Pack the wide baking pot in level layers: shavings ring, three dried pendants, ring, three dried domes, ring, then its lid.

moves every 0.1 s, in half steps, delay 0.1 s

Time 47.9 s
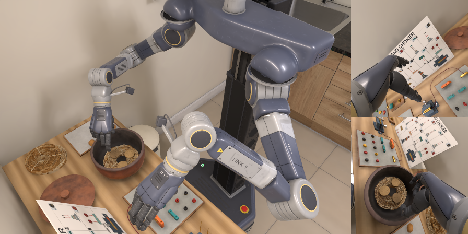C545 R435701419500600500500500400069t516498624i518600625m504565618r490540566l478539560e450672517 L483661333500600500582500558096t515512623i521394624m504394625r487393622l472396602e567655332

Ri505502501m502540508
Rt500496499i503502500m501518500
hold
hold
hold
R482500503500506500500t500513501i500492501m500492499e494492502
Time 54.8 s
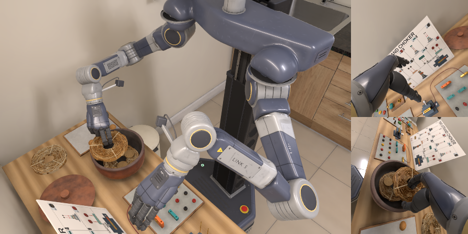C545 R435701424500600500533500405045t515516624i523577625m507576625r490543556l478542550e449671517 L484661333500600500582500558096t515512623i521394624m504394625r487393622l472396602e567655332

R525500501500488500500
R511500501
R504500501
hold
hold
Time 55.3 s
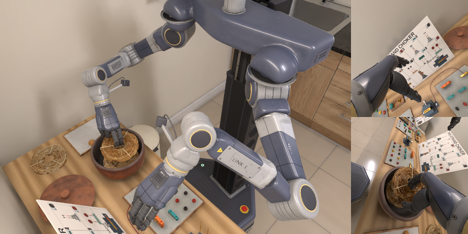C545 R439701424500600500539500408045t515516624i523577625m507576625r490543556l478542550e449671517 L483661333500600500582500558096t515512623i521394624m504394625r487393622l472396602e567655332

R501520502
R499544502
R499560502
R501564502
R502552499
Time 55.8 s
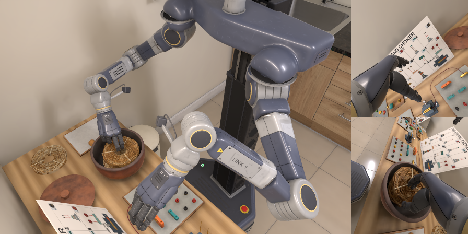C545 R439714424500600500539500408045t515516624i523577625m507576625r490543556l478542550e454676517 L483661333500600500582500558096t515512623i521394624m504394625r487393622l472396602e567655332

R502532499e506506498
R501516502
R501504502500500500500
Rt500512498i501496499
hold
Rt500509499i501497500m499495499
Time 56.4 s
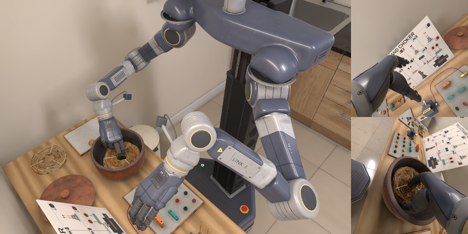C545 R439718424500600500539500408045t515516624i523577625m507576625r490543556l478542550e455677517 L483661333500600500582500558096t515512623i521394624m504394625r487393622l472396602e567655332

Rt500503500i500499500m500498500
R501500502t500499500i499501500m500501500
R501498502t500498500i499502500m500502500
R502494501t500497500i500503500m500504500
R502480501t500497500i500503500
R501464502
R501444502t500499500i500501500m500502500r500498504l500498504
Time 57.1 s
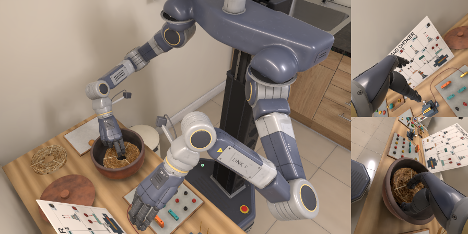C545 R439714424500600500539500408053t515512624i523581625m507580626r490543556l478542550e453676517 L483661333500600500582500558096t515512623i521394624m504394625r487393622l472396602e567655332

R502432501i501500500l500499503
R502438501r500498507l501498506
R502456501l501499503
R501476502l500500502
Rr500500502l500500502
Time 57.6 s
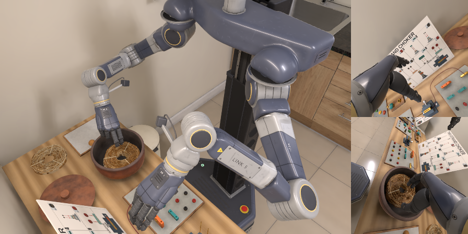C545 R439701424500600500539500408054t515512624i524581625m507581626r490540563l479540556e449671517 L484661333500600500582500558096t515512623i521394624m504394625r487393622l472396602e567655332

Rr500500502
Rr500500502
Rr500500502l500500502
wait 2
Rt500498501i499504501m499495498
Rt500491501i497512501m498479488
Rt500482500i495519500m499466470
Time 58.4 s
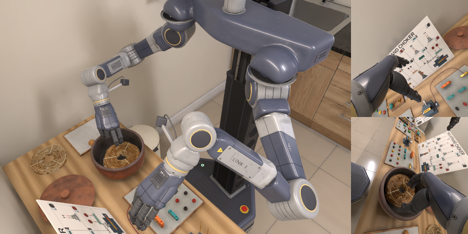C545 R439701424500600500539500408055t515510625i523584626m506578624r490540566l478540559e449671517 L483661333500600500582500558096t515512623i521394624m504394625r487393622l472396602e567655332

Rt500480498i494518498m500472460
Rt500485497i494512497m502484463
Rt500493498m501495482
Rm500498493
Rm500500497
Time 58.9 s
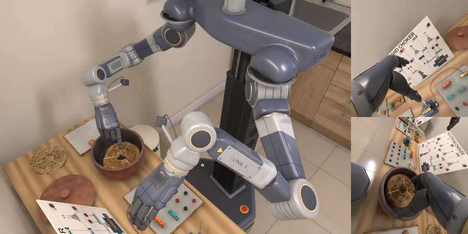C545 R439701424500600500539500408071t515488623i515606624m506543578r490540566l478540559e449671517 L483661333500600500582500558096t515512623i521394624m504394625r487393622l472396602e567655332

R499498502t500509501i500496501
R486500508500508500500t500515501i500488502e500494508
R467504514500518500500t500515498m500500499e505496515
R450506521500528500500t500513492i500487495
R439508527500534500500t501513483i500489490
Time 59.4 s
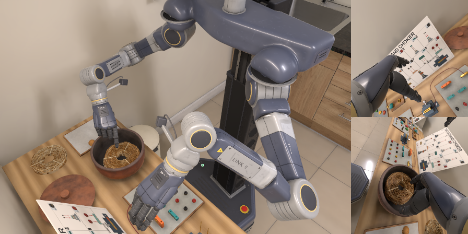C545 R434701426500600500531500405050t515504623i515594626m506544575r490540566l478540559e450671519 L484661333500600500582500558096t515512623i521394624m504394625r487393622l472396602e567655332

R434510530500538500500t501510485i501487483
R435514528500538500500t500509490i501489487
R439524527501536502500t500504497i501495493
R441534526501536502500t500503499i500497498e517510509
R449550524501536502500t500501500e523516506
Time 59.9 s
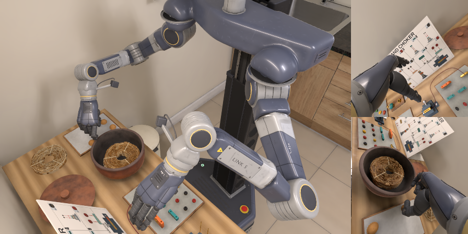C545 R416706433500600500496500400027t516518607i516576608m506544574r490540566l478540559e455674523 L483661333500600500582500558096t515512623i521394624m504394625r487393622l472396602e567655332

R458560521501534502500t500503500i500496499m500500499r500500499l501500499e527524500
R471554515498526501500t501500500i500499500m501500500r499500500l501499500e524524497
R482540510498518501500t500502499i500497499m500500499r500500499l501500499
R491520505501510502500t500499500i500501500m500500501r500500501l500500501
R498506501
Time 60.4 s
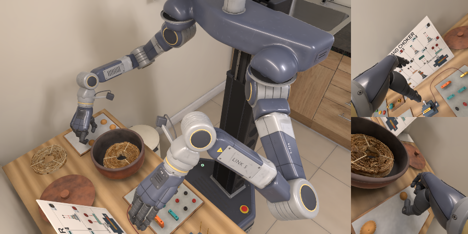C545 R407720437501600500472500404023t516520606i517573607m506544574r490540566l479539559e461679522 L483661333500600500582500558096t515512623i521394624m504394625r487393622l472396602e567655332

Rt500499500i500501500
hold
Rr500500499
hold
R501502502
R501516502
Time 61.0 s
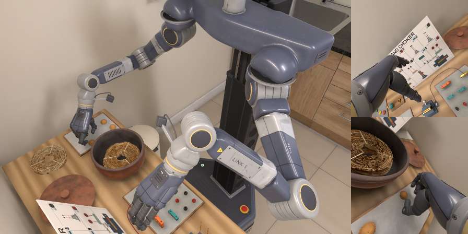C545 R407720437500600500471500404024t516520606i517574607m506544575r490540566l479539560e461679522 L483661333500600500582500558096t515512623i521394624m504394625r487393622l472396602e567655332

R502532499
R502540499
R502536499
R501522502
hold
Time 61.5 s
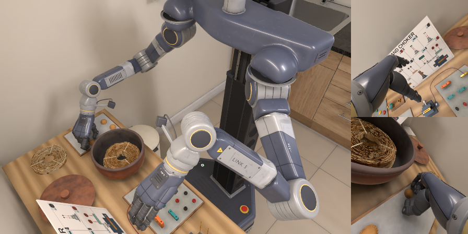C545 R407729437500600500471500404024t516520606i517574607m506544575r490540566l479539560e463682521 L483661333500600500582500558096t515512623i521394624m504394625r487393622l472396602e567655332

Ri500500501
hold
Rt500503500i500497501
Rt500504500i500496501
Ri500496501
Rt501504501i501496501
Rt501503500i501496500
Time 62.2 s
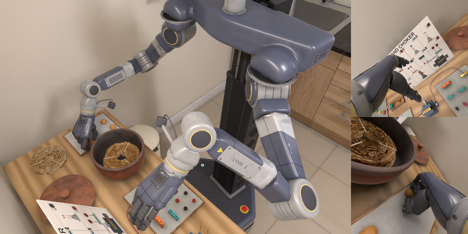C545 R407729437500600500471500404018t516524606i517570607m506544575r490540566l479539560e463682521 L484661333500600500582500558096t515512623i521394624m504394625r487393622l472396602e567655332

Ri501496500
Rt500502500i500496501
Rt500502500i500496501
Rt500503501i500496501
Rt500499500i499500500
Rt500502499i500498499m500500499l500500499
Rt501504498i501496498m500500497r500500497l500500497
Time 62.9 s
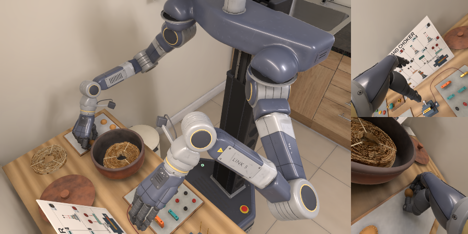C545 R407729437500600500471500404013t517526607i517565608m506544575r490540566l479539560e463682521 L484661333500600500582500558096t515512623i521394624m504394625r487393622l472396602e567655332

R502498501t501506498i501494498l501500497
R502486501m500500497r500500497
R502466501500502500500t500506498i501493498m500500497r500500497l501501498
R507442494500510500500m500500497l501500498
R512428486500520500500m500500497r500500497l500500498e485484505
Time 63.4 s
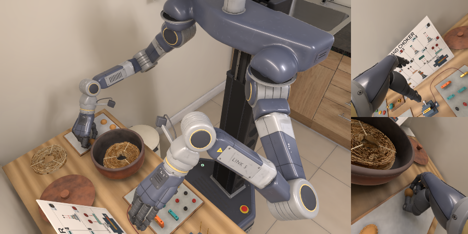C545 R407724437500600500470500405012t517527607i518565608m506544570r490540562l479540556e462680521 L483661333500600500582500558096t515512623i521394624m504394625r487393622l472396602e567655332

R519424480500528500500i501493497m500500497r500500497l500500498e484486501
R524430474500532500500e484494490
R532446467500534500500m500500497r500501497l500501498e486502481
R541462463500534500500
R550476458500534500500m500500497l500501498
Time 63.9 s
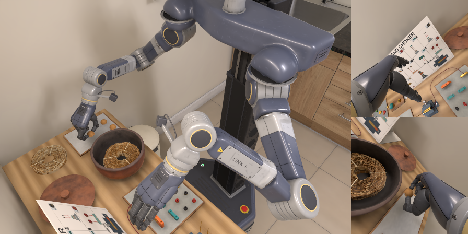C545 R413707430500600500445500417012t517527607i517565608m506544566r490541558l479540553e459680518 L483661333500600500582500558096t515512623i521394624m504394625r487393622l472396602e567655332

R556486456498534501500
R560496455498534501500t500506497m500501498r499501499l500501499
R562500454500534500500e491518442
R563502452500534500500e487512435
R561504453500534500500r500502499e489512428
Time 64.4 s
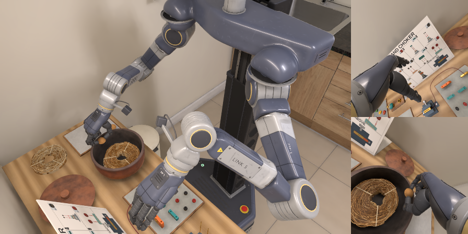C545 R429704417500600500421500439013t517527607i517565608m506545563r490542556l478542551e457685504 L484661333500600500582500558096t515512623i521394624m504394625r487393622l472396602e567655332

R561504453499534498500e492508423
R558504456499534498500e493504421
R546504465500526500500e495502435
R533504478500516500500e499500454
R517502489500508500500
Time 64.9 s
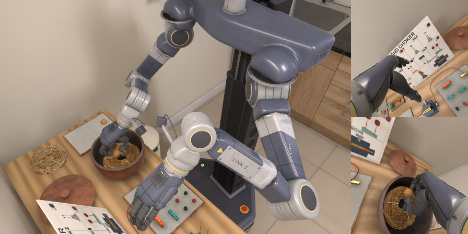C545 R443706405500600500407500463013t517527607i517565608m506545563r490543556l478542551e456687486 L484661333500600500582500558096t515512623i521394624m504394625r487393622l472396602e567655332

R506500498500504500500
hold
hold
hold
hold
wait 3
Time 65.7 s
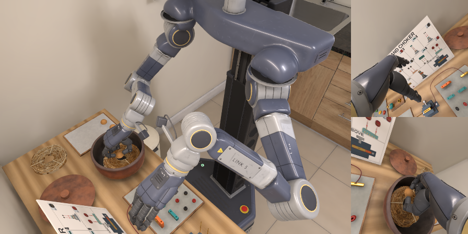C545 R444706404500600500406500466013t517527607i517565608m506545563r490543556l478542551e456686484 L484661333500600500582500558096t515512623i521394624m504394625r487393622l472396602e567655332

R501518504
R501538504
R501548502
R501550502
R501540502e513508515
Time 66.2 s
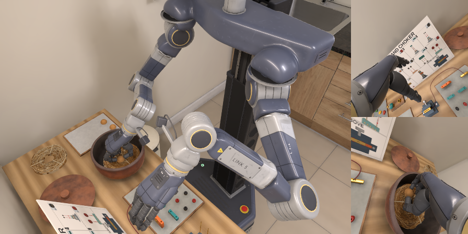C545 R444716405500600500406500466013t517527607i517565608m506545563r490543556l478542551e461690488 L484661333500600500582500558096t515512623i521394624m504394625r487393622l472396602e567655332

R501528502
R501514502
hold
hold
R501500502t500503499i501496499
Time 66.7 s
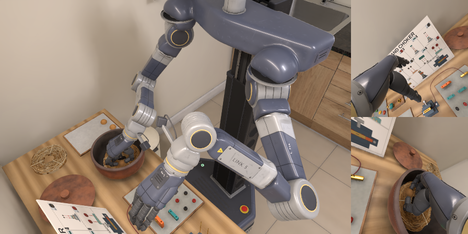C545 R444720405500600500406500466013t517527607i517565608m506545563r490543556l478542551e462690490 L484661333500600500582500558096t515512623i521394624m504394625r487393622l472396602e567655332

Rt500499500i500499500
R501498502t500498500i500502500
R501494502t500497501i500503500
R501476502t499496501i499505500
R500458506500498500500t499496500i499506500m500499504r500499502l500499501
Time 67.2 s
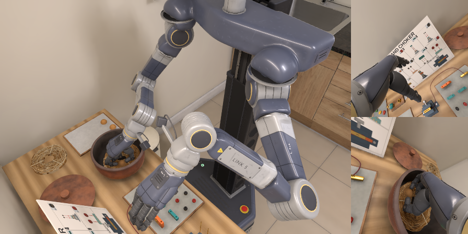C545 R444717405500600500406500466017t517524608i517568608m506545563r490543556l478542551e461690489 L484661333500600500582500558096t515512623i521394624m504394625r487393622l472396602e567655332

R490450524500490500500t500497499m500498507r500498506l501498505
R480450544500478500500m500499509r500498504l500499504e489490547
R470462561500470500500i500501499r500497504l501498504e500490575
R465478573500464500500m500501504r500498504l501498503e513492592
R464486575500462500500m500500502l501499504e521488598
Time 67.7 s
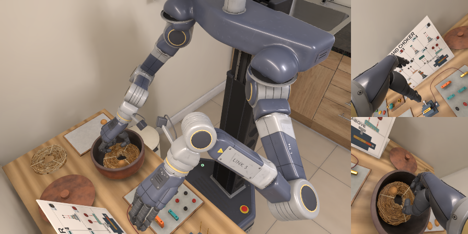C545 R438707417500600500416500446022t517521607i517572607m506543572r490539562l479539557e461688503 L484661333500600500582500558096t515512623i521394624m504394625r487393622l472396602e567655332

R466490575500462500500m500500502e524480595
R466494575500462500500r500500502
R464496575500462500500
R465502573502462499500r500501501
R467510570502462499500r500501501
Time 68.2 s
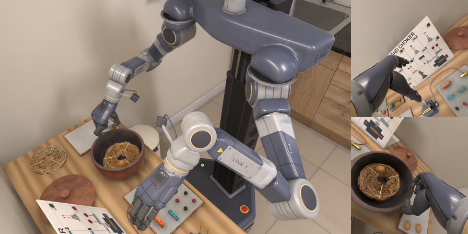C545 R428706437500600500440500420022t517521607i517573607m506543574r490539565l479539559e468680528 L484661333500600500582500558096t515512623i521394624m504394625r487393622l472396602e567655332

R467520570500462500500
R469526570500462500500
R470532567499462498500
R472534567499460498500
R469536565500460500500
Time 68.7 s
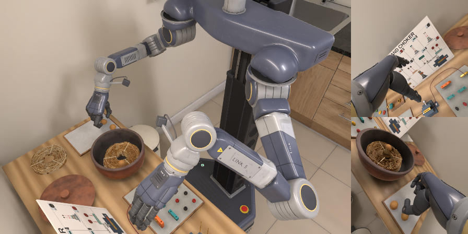C545 R420713455501600500473500404022t517521607i517573607m506543574r490540566l479539559e473672540 L483661333500600500582500558096t515512623i521394624m504394625r487393622l472396602e567655332

R471536563501462502500
R478530552500470500500
R486520536500478500500
R493510519
R498504507501496502500
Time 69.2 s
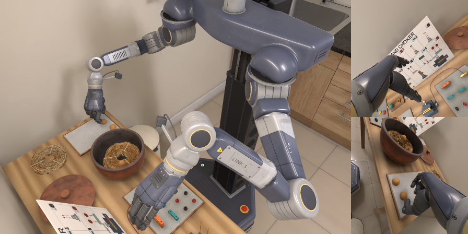C545 R414720467500600500496500400022t517521607i517573607m506543574r490540566l479539559e472670541 L483661333500600500582500558096t515512623i521394624m504394625r487393622l472396602e567655332

R502500501
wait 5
R502498499
hold
hold
R501516498t500499499i500501500e495500497
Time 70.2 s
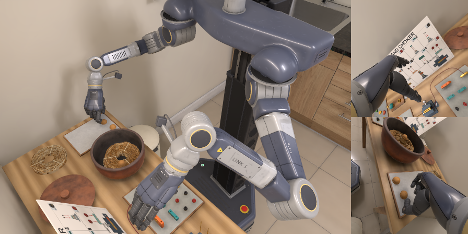C545 R414720467500600500497500400022t517521607i517573607m506543574r490540566l479539559e472670541 L483661333500600500582500558096t515512623i521394624m504394625r487393622l472396602e567655332

R503534495
R503540497
R502536499
R501522502
hold
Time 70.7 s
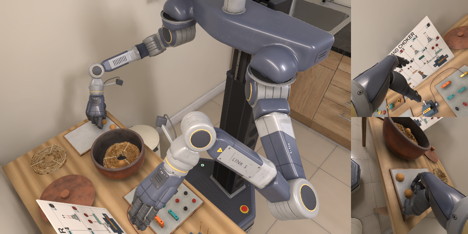C545 R414729467500600500497500400023t517520606i517573607m506543574r490540566l479539559e473673539 L483660333500600500582500558096t515512623i521394624m504394625r487393622l472396602e567655332

hold
Rt500504500i500496501
hold
hold
Rt500503501i500496501
Ri500496501
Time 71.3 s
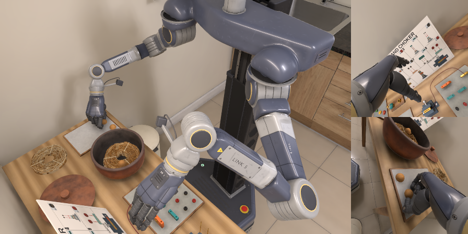C545 R414729466500600499497499400018t517524606i517570607m506543574r490540566l479539559e473673539 L484661333500600500582500558096t515512623i521394624m504394625r487393622l472396602e567655332

Ri500496501
Rt500503500i500496501
Rt501503500i501495501
Rt501504500
Rt500500499i500499500
Rt500503498i500497498m500500498r500500499l500500499
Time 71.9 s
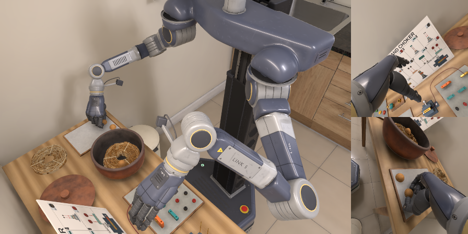C545 R414728466499600499497499400013t517526607i518564608m506543574r490540566l479539559e473673539 L484661333500600500582500558096t515512623i521394624m504394625r487393622l472396602e567655332

Rt500506497i500495497m500500497r500500497l500500497
R503494503i501494498m500500497l501500497
R502478501m500500497r500500497
R508458493500498500500m500500497r500500497l501501497
R521444479500496500500t500504498i501493497m500500497
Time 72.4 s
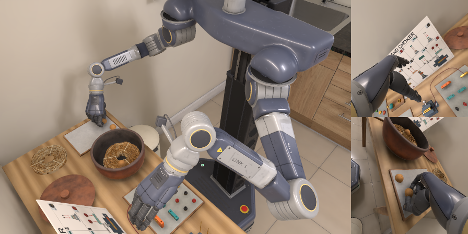C545 R415724466500600500497500400012t517527606i518565608m506544570r490540562l479539556e473672540 L483661333500600500582500558096t515512623i521394624m504394625r487393622l472396602e566655332

R533436463500492500500m500500497r500500497l500500498e479476506
R543436449500490500500m500500497r500500497l500500498e471476502
R551444441500488500500e469484495
R554452436499488498500m500500497r500501498l500501498e466490485
R557462431499488498500e462492478
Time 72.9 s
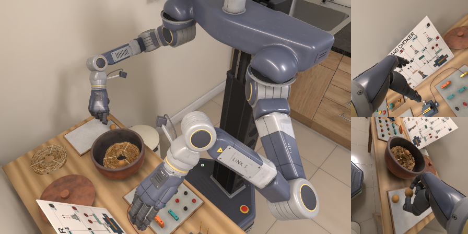C545 R426709452500600500507500400012t517527607i517565608m506544565r490540558l479540553e466667540 L483660333500600500582500558096t515512623i521394624m504394625r487393622l472396602e567655332

R560474428500486500500e460498470
R561486425500486500500m500501498r499501499l500501499e458504465
R561496423498488501500e458508456
R559500424498488501500e458508450
R558502428500486500500m500501500r500501499
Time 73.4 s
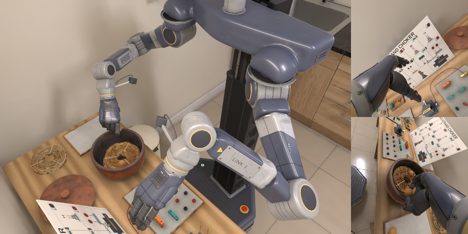C545 R442705431500600500519500402012t517527607i517565608m506545562r490541557l478541551e454667529 L483661333500600500582500558096t515512623i521394624m504394625r487393622l472396602e566655332

R549502441500488500500
R535502458498492501500
R522500475
R512500490
R504500499
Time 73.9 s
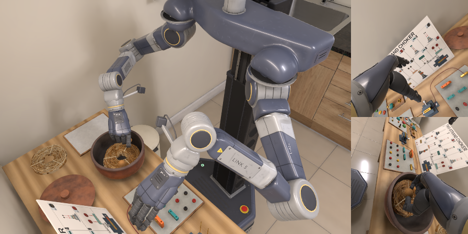C545 R450706420500600500525500403013t517527607i517565608m506545563r490542556l478541551e449669520 L484661333500600500582500558096t515512623i521394624m504394625r487393622l472396602e567655332

hold
hold
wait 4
R501518502
R499536502
R499546502
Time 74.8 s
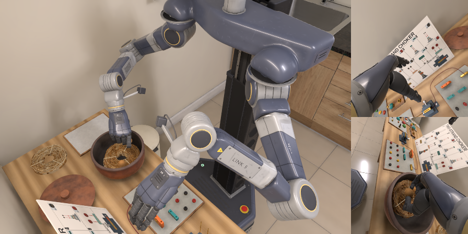C545 R450709420500600500526500403013t517527607i517565608m506545563r490542556l478541551e451671521 L484661333500600500582500558096t515512623i521394624m504394625r487393622l472396602e567655332

R501550502
R502542501
R501528502e504504501
R501514502
hold
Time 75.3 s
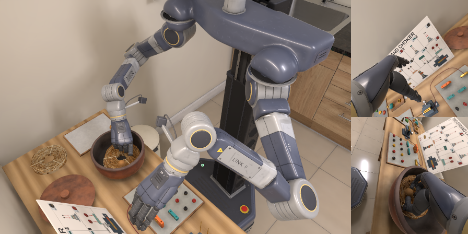C545 R450719420500600500525500403013t517527607i517565608m506545563r490542556l478541551e454674521 L484661333500600500582500558096t515512623i521394624m504394625r487393622l472396602e567655332

hold
Rt500503499i501495498r500501500
Rt500501499i500498499
Rt500499500i500501500r500499500
R502494501t500497500i500502500r500499500
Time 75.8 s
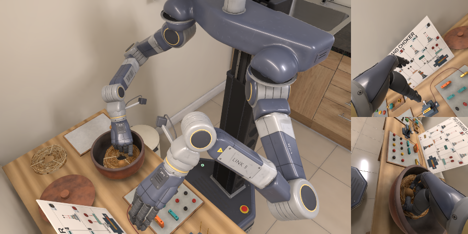C545 R450720420500600500525500403013t517527607i517565608m506545563r490543556l478541551e454674521 L484661333500600500582500558096t515512623i521394624m504394625r487393622l472396602e567655332

R502478501t499496500i499504500
R499460504t499495500i499506500m500500501r500500501l500500501
R490446516500498500500m500499505r500500503l500500503
R478440532500496500500t500498500m500498507r500499503l500499503
R465452556m500498508r500499507l501498505
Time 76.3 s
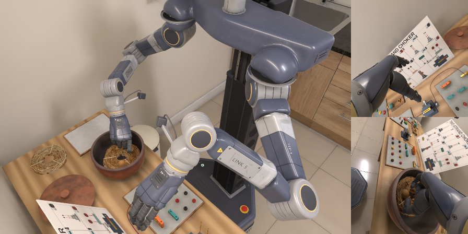C545 R448710423500600500526500404021t516521607i517572608m506544566r490542558l478541553e451669523 L484661333500600500582500558096t515512623i521394624m504394625r487393622l472396602e567655332

R456472578500496500500m500500506l500499503
R453488587m500500504l500500503
R452500591501496498500r500500502l500500502e536484550
R452512590r500500502e535486542
R452524583500496500500m500500501e534494531
